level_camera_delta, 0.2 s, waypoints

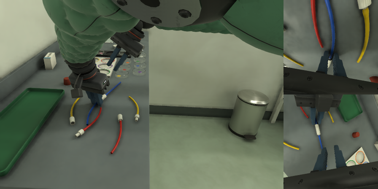R -91 285 725, -54 83 -15, -82 -47 32, 19. L -137 376 621, 13 93 33, -94 0 35, 14. Camera 391, 2 48 87, 100 -4 0

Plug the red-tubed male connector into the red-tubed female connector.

R501497500 L500492495498501501507
